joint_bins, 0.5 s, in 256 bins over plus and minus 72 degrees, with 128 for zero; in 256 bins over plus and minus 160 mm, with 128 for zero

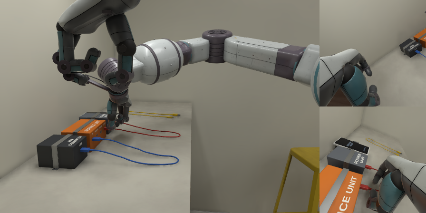R joints -35 122 61 97 71 -104 149, 756 -506 42, 18 -6 -98, -34 -94 0, 7, tips 24 38 133, 26 78 135, 9 55 93. L joints 152 36 -94 109 82 -76 63, 725 6 274, 0 0 -100, -97 22 0, 16, tips 24 -32 133, 25 -84 135, 9 -54 93. Torso joints 317. Base. Camera 642 444 337, -5 -97 -22, -100 5 0

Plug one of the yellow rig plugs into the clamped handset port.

141 104 123 147 109 148 81 14 128 129 128 128 128 128 128 128 128 128 128 128 128 128 128 128 36 128 128 128 128 128 128 128 128 128 128 128 128 128
